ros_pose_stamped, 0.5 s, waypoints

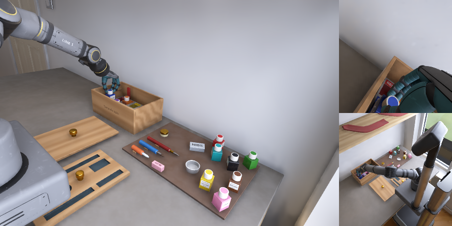R 572 326 99, 1 18 -98, 100 -4 0, 16, tips 13 24 104, 18 51 106, 3 54 105. Base. Camera 47 -443 472, 70 55 -46, 65 -75 9
pose: {position: {x: 0.5717, y: 0.3258, z: 0.0989}, orientation: {x: -0.720, y: -0.689, z: -0.066, w: 0.062}}
gripper: {position: 0.0160}
thumb: {thumb_x: 0.0134, thumb_y: 0.0236, thumb_z: 0.1045}
index: {index_x: 0.0178, index_y: 0.0507, index_z: 0.1057}
middle: {middle_x: 0.0033, middle_y: 0.0538, middle_z: 0.1052}
base: {forward: 0.0000, left: 0.0000, turn_left: 0.000}

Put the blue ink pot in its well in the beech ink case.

pose: {position: {x: 0.5708, y: 0.3256, z: 0.0812}, orientation: {x: -0.719, y: -0.689, z: -0.067, w: 0.061}}
gripper: {position: 0.0009}
thumb: {thumb_x: 0.0156, thumb_y: 0.0386, thumb_z: 0.1003}
index: {index_x: 0.0176, index_y: 0.0397, index_z: 0.1022}
middle: {middle_x: 0.0036, middle_y: 0.0491, middle_z: 0.1034}
base: {forward: 0.0001, left: 0.0000, turn_left: 0.000}
